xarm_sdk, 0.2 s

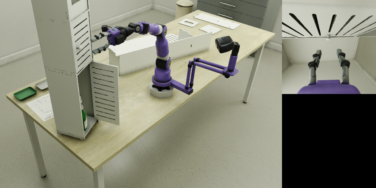R 505 27 500, 99 -12 -11, -12 -5 -99, 45. Camera 1178 879 1043, -61 -54 -59, -68 74 2
arm.set_servo_cartesian([504.8, 26.6, 500.2, -96.4, -3.7, -96.3])
arm.set_gripper_position(467)

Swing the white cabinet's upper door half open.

arm.set_servo_cartesian([504.9, 26.5, 500.1, -96.5, -3.7, -96.3])
